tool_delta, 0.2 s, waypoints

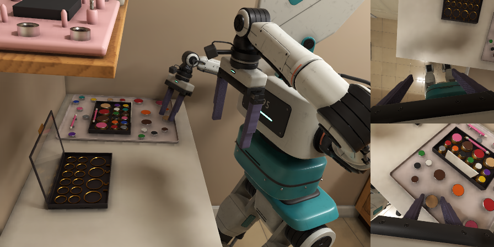R -6 653 1229, -29 92 -25, -65 0 76, 53. L 158 390 699, 0 100 0, -40 0 92, 128. Base. Camera 683, 6 49 87, 99 -11 0

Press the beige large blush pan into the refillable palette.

R498500503500500500460 L500500500 B500500500
